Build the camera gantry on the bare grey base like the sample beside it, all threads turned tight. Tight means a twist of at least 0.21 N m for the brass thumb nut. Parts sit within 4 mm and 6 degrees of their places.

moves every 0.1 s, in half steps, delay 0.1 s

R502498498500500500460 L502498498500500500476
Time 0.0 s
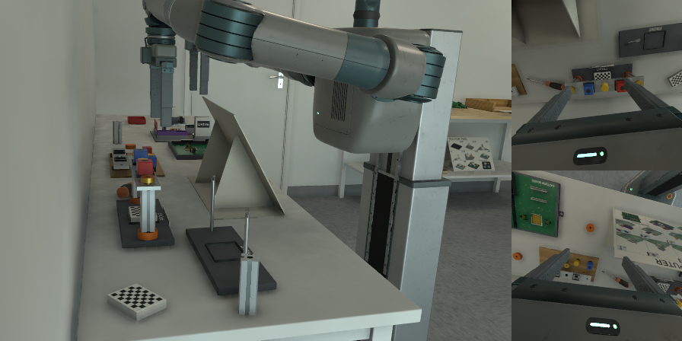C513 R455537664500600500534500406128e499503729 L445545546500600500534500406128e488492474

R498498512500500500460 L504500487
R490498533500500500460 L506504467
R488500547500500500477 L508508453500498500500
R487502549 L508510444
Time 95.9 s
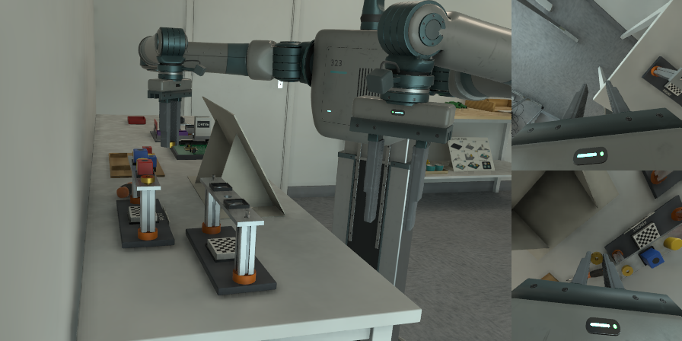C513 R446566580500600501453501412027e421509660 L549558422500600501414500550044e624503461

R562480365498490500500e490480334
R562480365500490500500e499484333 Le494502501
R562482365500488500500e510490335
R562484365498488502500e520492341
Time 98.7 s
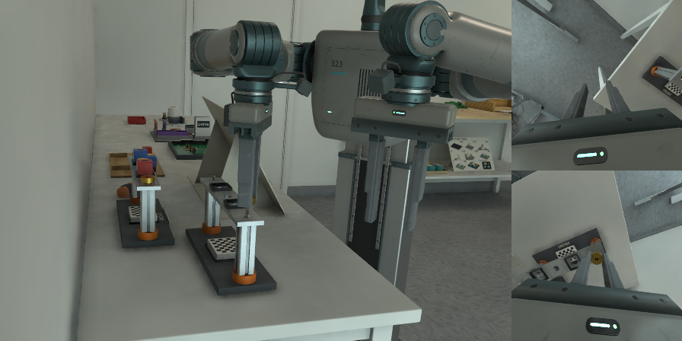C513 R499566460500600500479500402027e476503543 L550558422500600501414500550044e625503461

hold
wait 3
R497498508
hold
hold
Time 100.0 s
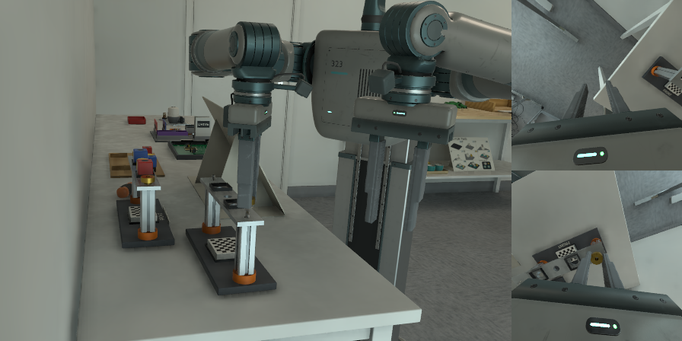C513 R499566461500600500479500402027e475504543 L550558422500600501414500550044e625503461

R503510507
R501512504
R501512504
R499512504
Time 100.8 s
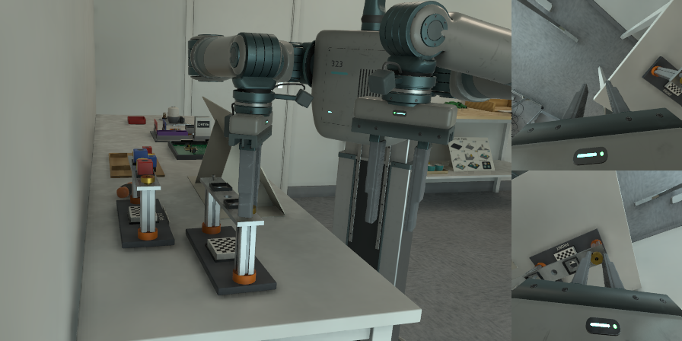C513 R499570461500600500479500402027e475506543 L550558421500600501414500550044e625503461

R499500506500498500517
hold
hold
hold
hold
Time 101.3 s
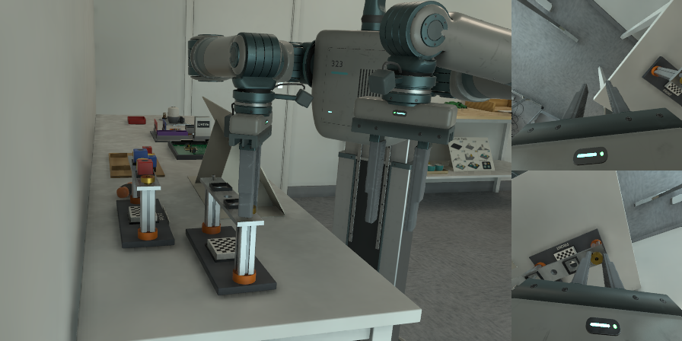C513 R499570461500600500479500402041e474506543 L550558421500600501414500550044e625503461

hold
L497496506500500500503
L483496515500496500500
R500494502 L467496529500490500500
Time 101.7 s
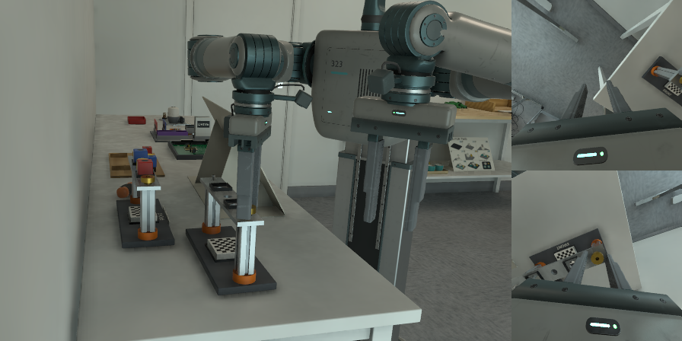C513 R499570461500600500479500402044e474506544 L550558422500600501414500550047e624503461

R499474504 L450496542500478500500
R496452510 L443496549500466500500
R492432525 L442494551500456500500
R482426548500500500503 L445494549498452500500
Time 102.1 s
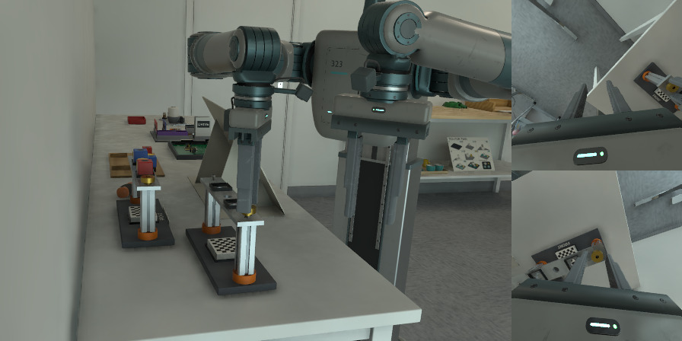C513 R499566462500600500480500402044e474505544 L542558427500600501408500539047e620503461

R468438578 L445494547498452500500
R453458606500498500500 L445496545500452500500
R446482627 L445496545500452500500
R441500638500496500500 L447496546500452500500
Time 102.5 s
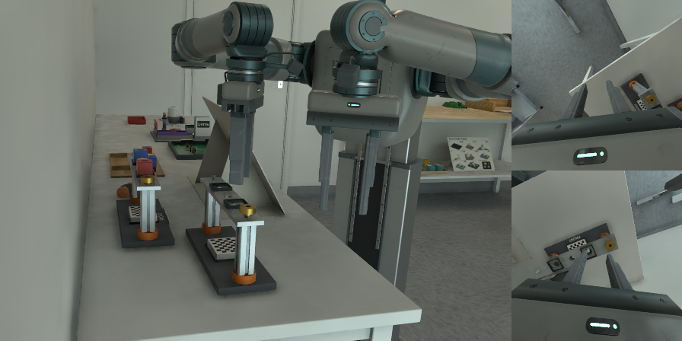C513 R494557473500600500480499402047e464499551 L534558434500600500401500514047e614503461

R441510642500494498500 L447496546500450500500
R441516642502492498500 L447494546500450500500
R441518642502490498500 L447494546500450500500
R441520642502490498500 L448496544500452500500
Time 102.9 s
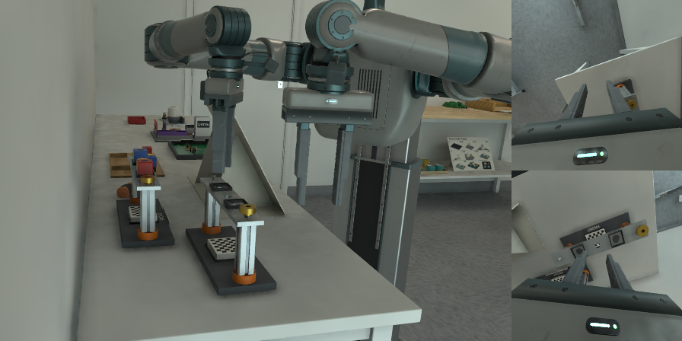C513 R484559494500600499483499401047e446501567 L525557441500600500401500486047e608503462

R439520642502490500500 L448496544500452500500
R439520642502490500500 L448496544500452500500
R441520640502490500500 L450496544498452500500
R441522640502490498500 L450496544498452500500
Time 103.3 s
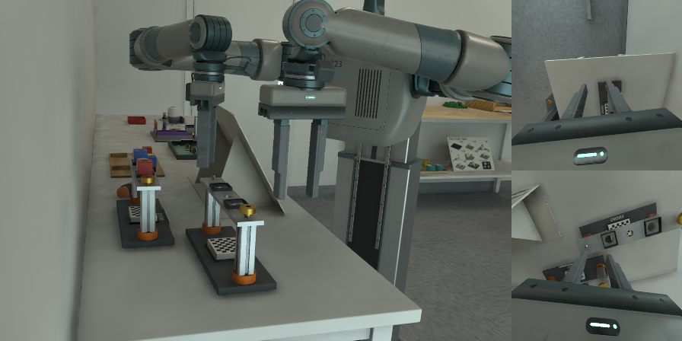C513 R474562516499600499489499401047e432504586 L517557447500600500408500461047e600502464

R441522640502490498500 L450498544500450500500
R441520640502492500500 L447500546500450502500
R441520640502492500500e465510644 L445504547500452502500
R443518638502490500500 L443510549500456500500
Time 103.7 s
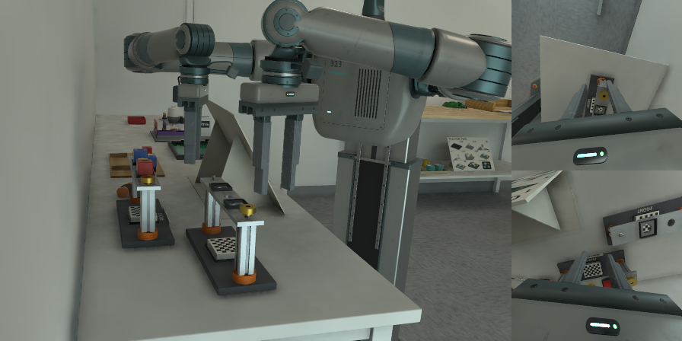C513 R465565537500600499494499400047e423507608 L508557454500600500422500438047e593502466

R443518638502490500500 L448522544500466500500
R443518638502490500500 L457536535500476500500
R443518638502490500500 L474550524
R443518638502490500500 L490558512
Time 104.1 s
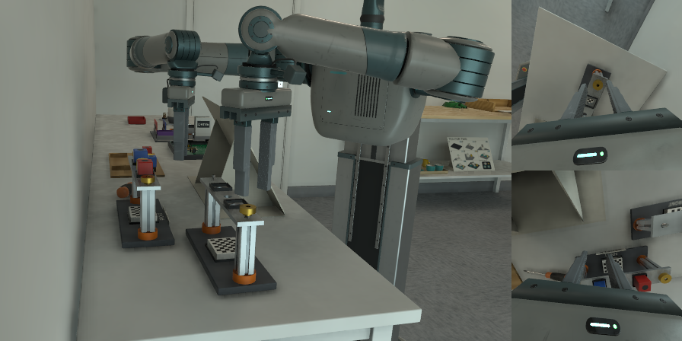C513 R455569559500600499499499400047e419509633 L500561461500600500434500425047e585503468

R444518636502490500500 L499552504
R444518636502490500500 L502540500
R444518636502490500500 L502524500
R443518638502492500500
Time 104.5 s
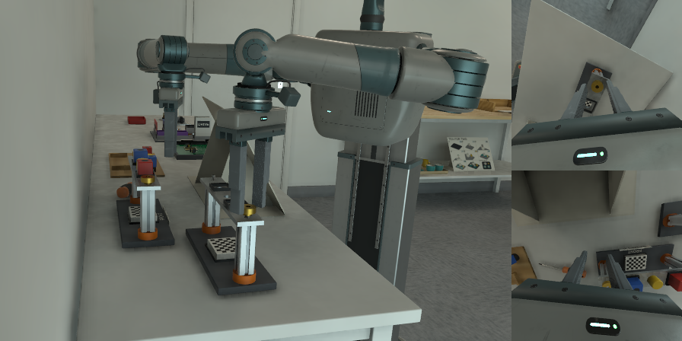C513 R445572580500600499505499400047e421510659 L499569461500600500436500424047e584508469

R443518638502492500500
R443518638500492500500 L504500501
R444518636500490500500
R444518636502490500500
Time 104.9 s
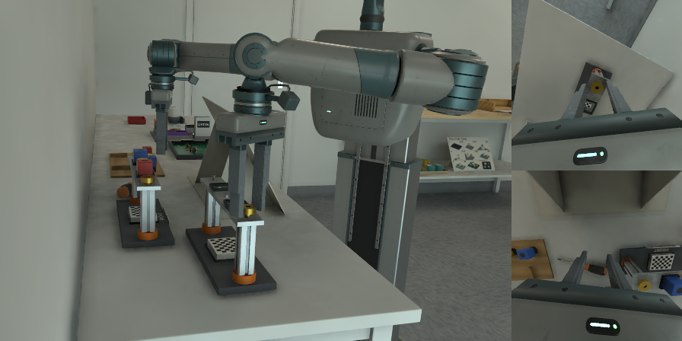C513 R436575602500600499510499400047e430509685 L499570462500600500435500424047e584509469

R442516636502490502500e579486617
R442516636502490502500e581488607
R443516638500490502500e584490598
R443516638500490500500e581488585
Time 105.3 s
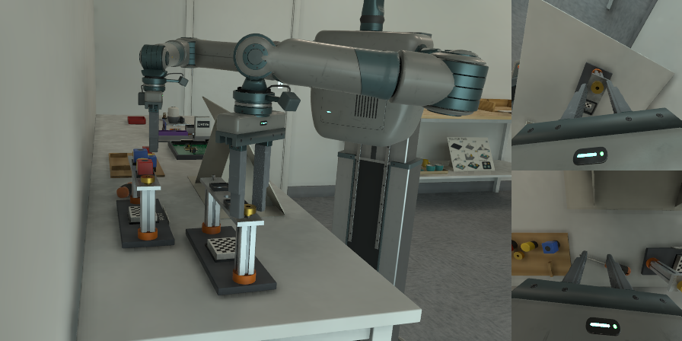C513 R426578623500600500515500401047e443507705 L499570461500600500435500424047e584509469

R443518638500490500500e578490577
R444518636502490502500
R444518636502492502500
R443518638502492502500
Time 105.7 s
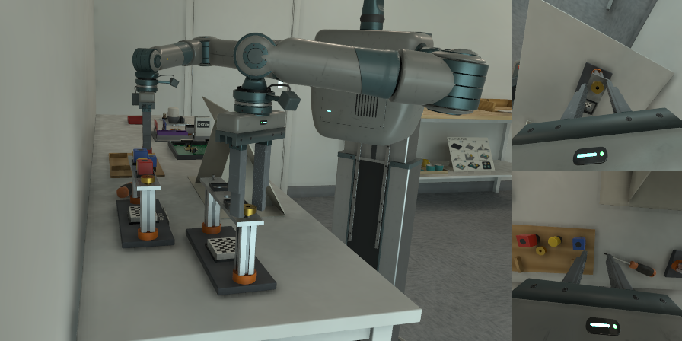C513 R417581644500600499521499402047e456505718 L499570462500600500435500424047e584509469

R441518638502492502500e554496540
R441518638
R444524636500496502500
R447528631500496500500
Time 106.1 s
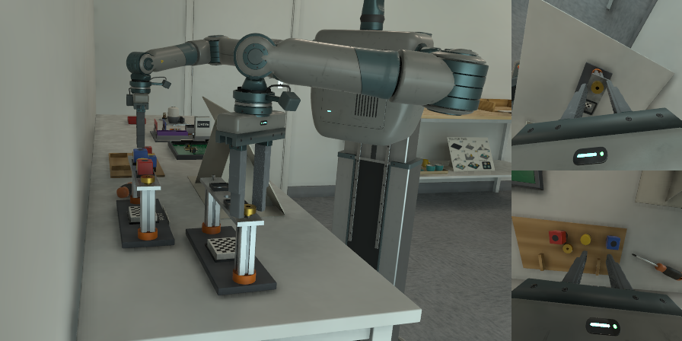C513 R407585666500600499525499403047e466503726 L499570462500600500435500424047e584509469

R456538610
R465544583502498502500e504508503
R479548551e498514500
R490542525
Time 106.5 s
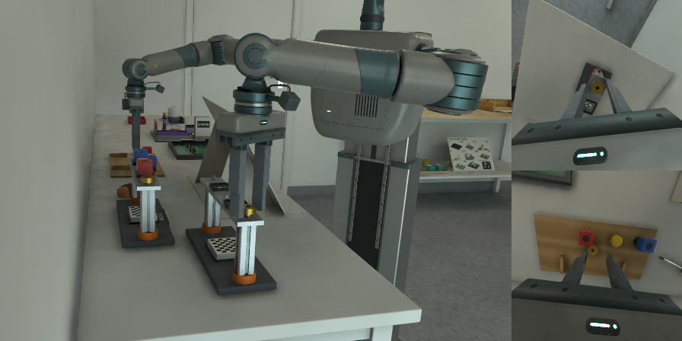C513 R400591683501600499526499403047e469503728 L499570462500600500435500424047e584509469

R498528510
hold
hold
hold
